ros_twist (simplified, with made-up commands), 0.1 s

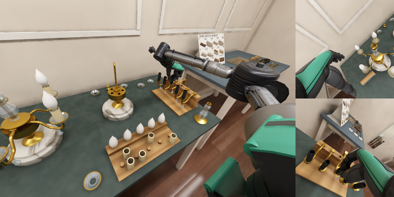R 558 -541 180, 1 -15 -99, 1 -99 15, 11, tips 15 35 124, 24 62 125, 7 60 125, -10 43 56, -21 40 54. L 536 327 465, -1 0 -100, -98 21 1, 96, tips 15 12 123, 21 -106 124, 4 -106 125, -13 -107 122, -28 -104 102. Base. Head -34 32. Camera 143 -51 518, 61 -48 -63, -56 -83 9

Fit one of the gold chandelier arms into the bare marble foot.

right_twist: {linear: {x: 0.001, y: -0.001, z: 0.136}, angular: {x: 0.00, y: 0.00, z: 0.00}}
right_gripper: {position: 0.000}
right_thumb: {thumb_x: 0.000, thumb_y: 0.000, thumb_z: 0.000}
right_index: {index_x: 0.000, index_y: 0.000, index_z: 0.000}
right_middle: {middle_x: 0.000, middle_y: 0.000, middle_z: 0.000}
right_ring: {ring_x: 0.000, ring_y: 0.000, ring_z: 0.000}
right_little: {little_x: 0.000, little_y: 0.000, little_z: 0.000}
left_twist: {linear: {x: 0.000, y: 0.000, z: 0.000}, angular: {x: 0.00, y: 0.00, z: 0.00}}
left_gripper: {position: 0.096}
left_thumb: {thumb_x: 0.000, thumb_y: 0.000, thumb_z: 0.000}
left_index: {index_x: 0.000, index_y: 0.000, index_z: 0.000}
left_middle: {middle_x: 0.000, middle_y: 0.000, middle_z: 0.000}
left_ring: {ring_x: 0.000, ring_y: 0.000, ring_z: 0.000}
left_little: {little_x: 0.000, little_y: 0.000, little_z: 0.000}
cmd_vel: {linear: {x: 0.000, y: 0.000}, angular: {z: 0.00}}
head: {pan: 0.00, tilt: 0.00}
